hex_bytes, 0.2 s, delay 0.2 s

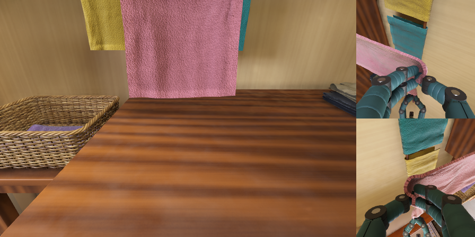R 97 -279 378, -62 38 69, 2 88 -47, 0, tips 0 -6 145, 12 5 147, -12 5 147. L -97 -283 372, 61 36 70, -1 -88 47, 0, tips 0 7 145, 12 -3 148, -12 -3 147. Base. Head 0 24. Camera 955, 0 41 91, 100 0 0

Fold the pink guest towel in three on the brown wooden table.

800800800800800800FFF800800800800800800800800800800800800800800800FFF8008008008008008008008008008007347FF800800
